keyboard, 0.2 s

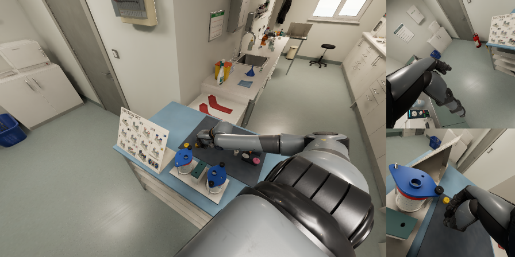R 55 662 518, 0 100 1, -75 -1 66, 19, tips 16 27 124, 25 62 125, 6 63 125, -13 41 58. L -577 224 -126, 0 100 0, 62 0 -79, 96, tips 17 13 122, 29 -106 123, 6 -107 125, -18 -107 121. Base. Head -38 45. Camera 826, 0 71 71, 100 0 0

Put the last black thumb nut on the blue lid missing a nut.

R> a28 r26 s23 q12 x15 ring 0 1 -1
